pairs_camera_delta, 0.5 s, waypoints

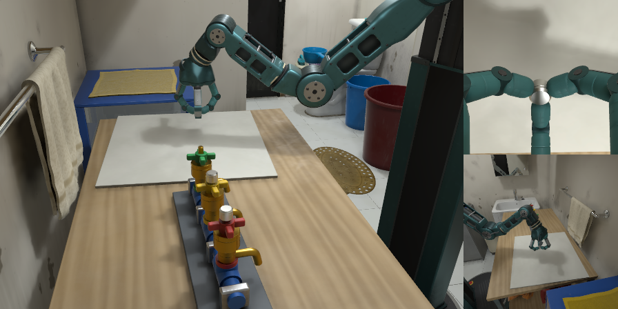R -91 -106 1138, -1 89 47, 90 21 -38, 15, tips 0 -16 135, 13 8 135, -13 8 136. Base. Camera 504, 0 -89 -46

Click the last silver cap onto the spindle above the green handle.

position x=+19 y=+46 z=-203 rotation rx=+0.0 ry=-14.2 rz=-7.9 grip=-15 thumb thumb_x=+0 thumb_y=+11 thumb_z=-7 index index_x=-15 index_y=-9 index_z=-12 middle middle_x=+15 middle_y=-9 middle_z=-12 | base forward=+0 left=+0 turn_left=+0.0
